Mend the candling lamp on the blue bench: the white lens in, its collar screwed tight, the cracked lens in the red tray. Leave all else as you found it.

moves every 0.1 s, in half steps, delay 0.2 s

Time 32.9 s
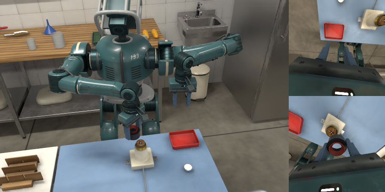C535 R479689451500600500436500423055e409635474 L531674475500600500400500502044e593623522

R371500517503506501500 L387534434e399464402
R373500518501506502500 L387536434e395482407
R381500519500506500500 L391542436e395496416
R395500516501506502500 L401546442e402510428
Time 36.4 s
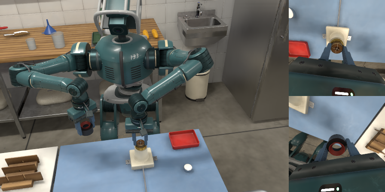C535 R431687457500600500430500429055e363636490 L487701448500600500400500502035e550620481

L509468504
L528468519
L552472533e553480535
L580484548e577484550
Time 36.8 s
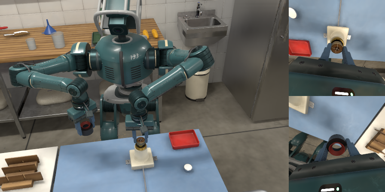C535 R431687457500600500430500429055e363636490 L488696449500600500400500502035e553618483

L599496558e594496561
R500500500 L608506565e604510571
L608512565e607536576
L602524563502500499500e603560576
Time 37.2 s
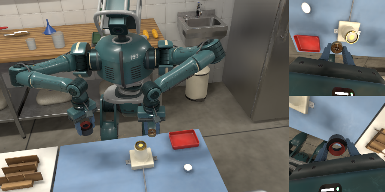C535 R431687457500600500430500429055e363636490 L502693458500600499400500502035e566616492

L595538558e593578575
L580556548e575576567
L557566535e551576548
L535564522e528554526
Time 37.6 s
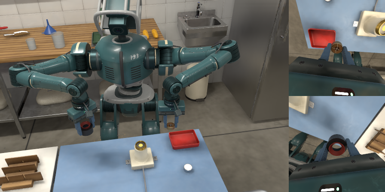C535 R431687457500600500430500429055e363636490 L526699472499600500400499502035e591631511

L517552511
L505534502500500500500
L503520501
L500508500e503514501
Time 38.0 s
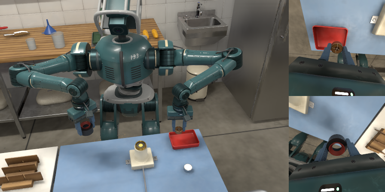C535 R431687457500600500430500429055e363636490 L532711476500600500400500502035e594638515

L500504500e503514501
L500502500e504508503
hold
hold
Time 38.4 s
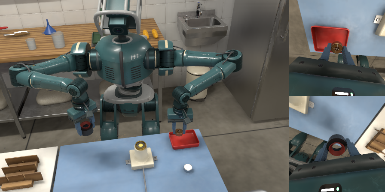C535 R431688457500600500430500429055e363636490 L532714476500600500400500502035e595641515

hold
L508508498
L515516499
L515532499
L511542499
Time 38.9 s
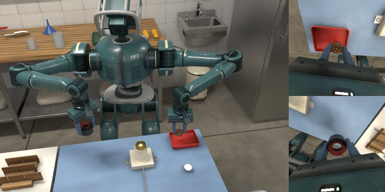C535 R431687457500600500430500429055e363636490 L533714476500600500400500502035e595641515

L506542499
L500532500
L498522501
L500514500
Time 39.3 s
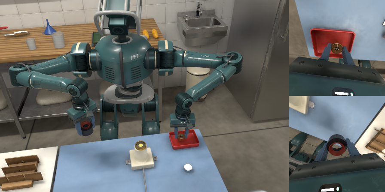C535 R431687457500600500430500429055e363636490 L536722475500600500400500502035e595644515

hold
L500502500
L500500500
hold
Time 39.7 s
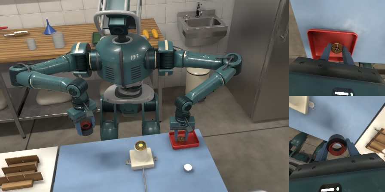C535 R431687457500600500430500429055e363636490 L535725476500600500400500502035e595645514

hold
L500502500
L500506500
hold
hold
L500500500
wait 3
L500500500500500500511
hold
hold
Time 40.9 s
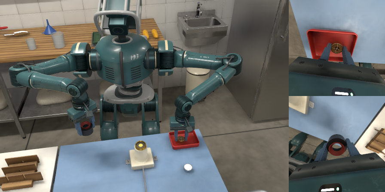C535 R431687457500600500430500429055e363636490 L535725476500600500400500502035e595645514

hold
hold
L500492500
L499478498
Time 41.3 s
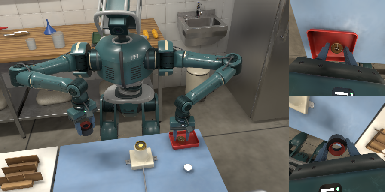C535 R431687457500600500430500429055e363636490 L535725476500600500400500502046e595645514

L501458493
L501444486
L502446458
L505458425
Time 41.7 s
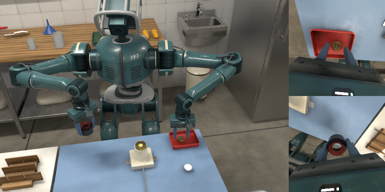C535 R431687457500600500430500429055e363636490 L535719475500600500400500502046e595644515

L505474395e465474444
L504488382
L504500377
L505510386
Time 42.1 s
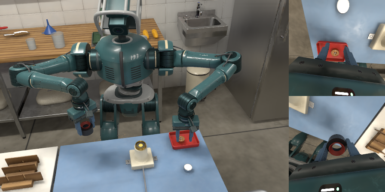C535 R431687457500600500430500429055e363636490 L536711458500600500400500502046e592640510

L504518407
L503522435
L502520465
L502516483
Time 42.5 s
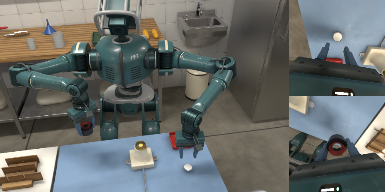C535 R431688457500600500430500429055e363636490 L537714435500600501400500502046e581640494

L502512495
hold
L500502500
hold
